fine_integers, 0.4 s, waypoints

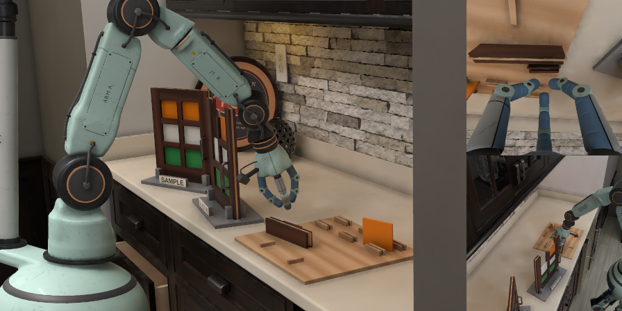R 404 -223 90, 33 -8 -94, 68 72 17, 18, tips 0 -17 147, 15 8 147, -15 8 147. Base. Camera -1045 -1320 615, 74 64 -22, 65 -76 -5
40417,-22272,9036,10682,25903,680,1811,0,-1708,14675,1496,829,14690,-1470,850,14680,0,0,0

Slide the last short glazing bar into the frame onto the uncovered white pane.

42370,-22736,4478,10684,25886,680,1802,0,-1705,14678,1491,818,14693,-1466,837,14683,17,-21,1
